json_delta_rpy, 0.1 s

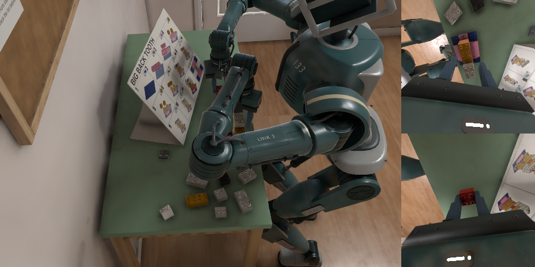R 344 -158 785, 0 0 -100, 97 26 0, 30. L 268 75 873, 1 0 -100, 96 -29 1, 51. Base. Camera 268 843 1694, 10 -65 -76, -99 -12 -3

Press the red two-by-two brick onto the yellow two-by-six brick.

{"right": {"position": {"x": 0.2, "y": -2.5, "z": 0.3}, "grip": 0.18}}
